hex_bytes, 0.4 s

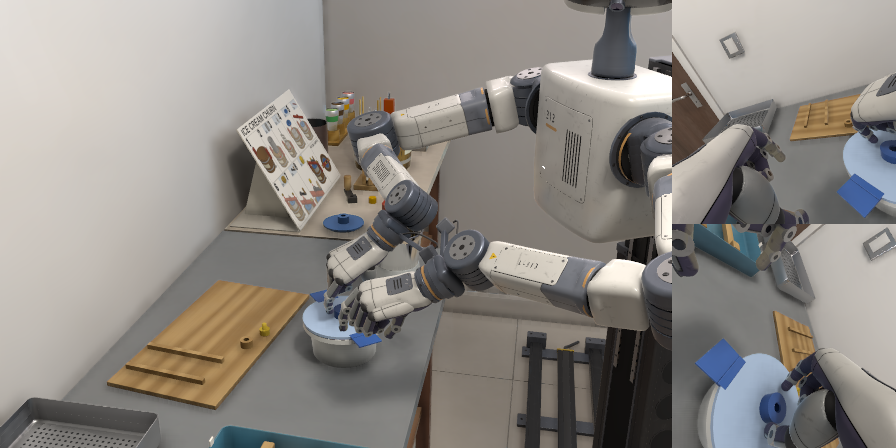R -3 697 1242, -18 95 24, -88 -5 -48, 26, tips 15 19 125, 14 77 125, 7 44 64, -11 43 57, -22 41 51. L 31 653 1085, -30 91 28, 95 27 13, 41, tips 15 -8 124, 15 -84 125, 6 -43 74, -10 -40 66, -21 -39 60. Base. Camera 799, -1 40 92, 100 3 0

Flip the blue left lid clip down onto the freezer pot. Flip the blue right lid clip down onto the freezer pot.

64D8BD7FC80BA8E7FEAEB80082A8008077D18008007FB8468057FC83C8027F683D8E86ED9337B69496D5A978007F57FE7FF8127FC7FD7FC80580180280D7FD80D800800800800
